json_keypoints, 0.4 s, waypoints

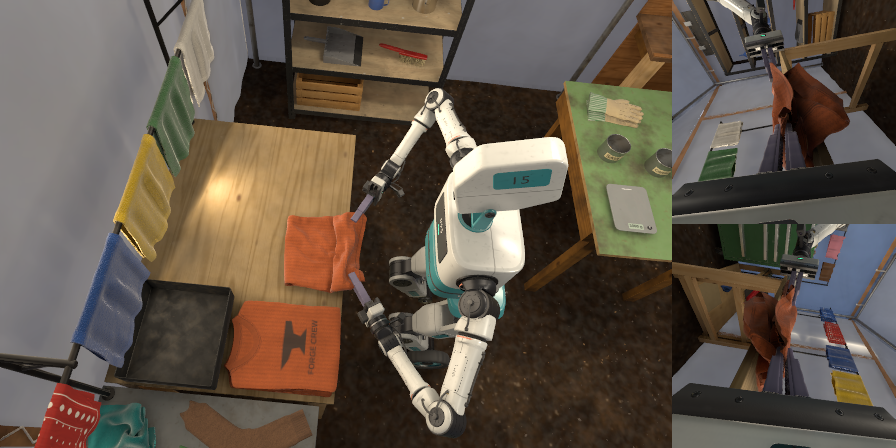R 390 -140 854, 50 87 -6, 2 5 100, 5. L 389 83 850, 50 -86 -5, 1 6 -100, 5. Base. Camera 495 628 2304, -2 -46 -89, -100 -6 6
{"right": {"points": [330.2, -243.7, 861.1, 389.6, -140.4, 842.1, 390.1, -139.1, 866.6]}, "left": {"points": [328.9, 187.0, 855.2, 389.3, 84.2, 836.9, 389.1, 82.7, 862.2]}, "base": [0.0, 0.0, 0.000]}

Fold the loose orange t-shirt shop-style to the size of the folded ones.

{"right": {"points": [360.9, -242.7, 905.3, 414.7, -139.2, 875.5, 419.6, -138.1, 894.9]}, "left": {"points": [359.0, 187.6, 902.0, 413.1, 84.8, 868.9, 419.3, 83.2, 894.8]}, "base": [-0.1, 0.0, 0.000]}
